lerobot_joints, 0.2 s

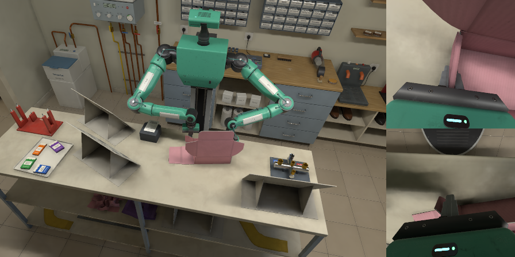R joints 56 22 -88 111 -123 92 -103, 420 -10 36, 1 -1 -100, -19 98 -1, 0. L joints 48 56 -82 120 30 -75 84, 499 263 24, 41 8 -91, 20 -98 0, 9. Torso joints 747. Base. Camera 1627 155 1308, -71 -9 -70, -16 99 4
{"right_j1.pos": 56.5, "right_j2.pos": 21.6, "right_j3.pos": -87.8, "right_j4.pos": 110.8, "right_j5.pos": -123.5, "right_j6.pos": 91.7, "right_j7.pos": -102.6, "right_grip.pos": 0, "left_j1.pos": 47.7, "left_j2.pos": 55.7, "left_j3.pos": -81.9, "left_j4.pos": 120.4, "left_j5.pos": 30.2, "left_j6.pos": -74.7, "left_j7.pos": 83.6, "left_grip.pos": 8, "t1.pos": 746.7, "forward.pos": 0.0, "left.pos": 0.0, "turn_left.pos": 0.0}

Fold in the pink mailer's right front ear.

{"right_j1.pos": 57.2, "right_j2.pos": 25.6, "right_j3.pos": -85.6, "right_j4.pos": 108.4, "right_j5.pos": -120.7, "right_j6.pos": 87.1, "right_j7.pos": -109.1, "right_grip.pos": 0, "left_j1.pos": 47.4, "left_j2.pos": 55.6, "left_j3.pos": -82.1, "left_j4.pos": 120.2, "left_j5.pos": 29.4, "left_j6.pos": -74.4, "left_j7.pos": 83.8, "left_grip.pos": 4, "t1.pos": 746.4, "forward.pos": 0.0, "left.pos": 0.0, "turn_left.pos": 0.0}
